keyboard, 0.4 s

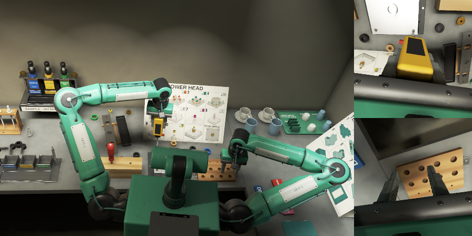R 349 1191 937, 0 100 1, -100 0 5, 50. L 18 1080 1087, 0 100 0, -100 0 9, 42. Base. Camera 1306, 6 69 72, 100 -9 0

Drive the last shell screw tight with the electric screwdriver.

L> f6 x10
